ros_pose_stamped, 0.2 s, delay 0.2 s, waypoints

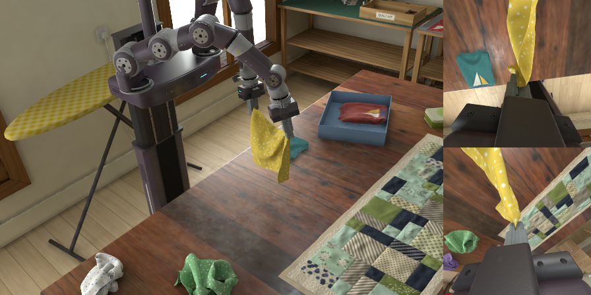R 586 54 359, 20 8 -98, 58 80 18, 3. L 338 152 317, 12 -4 -99, -33 -94 0, 5. Base. Camera 1366 -1011 1214, -60 57 -56, 72 69 -9
right_pose: {position: {x: 0.5855, y: 0.0539, z: 0.3590}, orientation: {x: 0.311, y: 0.944, z: 0.068, w: 0.083}}
right_gripper: {position: 0.0026}
left_pose: {position: {x: 0.3380, y: 0.1521, z: 0.3168}, orientation: {x: 0.984, y: -0.167, z: 0.063, w: 0.010}}
left_gripper: {position: 0.0053}
base: {forward: 0.0000, left: 0.0000, turn_left: 0.000}

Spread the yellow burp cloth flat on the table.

right_pose: {position: {x: 0.5915, y: 0.0650, z: 0.3530}, orientation: {x: 0.201, y: 0.972, z: 0.069, w: 0.096}}
right_gripper: {position: 0.0000}
left_pose: {position: {x: 0.3270, y: 0.1666, z: 0.3448}, orientation: {x: 0.984, y: -0.178, z: 0.015, w: 0.004}}
left_gripper: {position: 0.0003}
base: {forward: 0.0000, left: -0.0003, turn_left: 0.000}
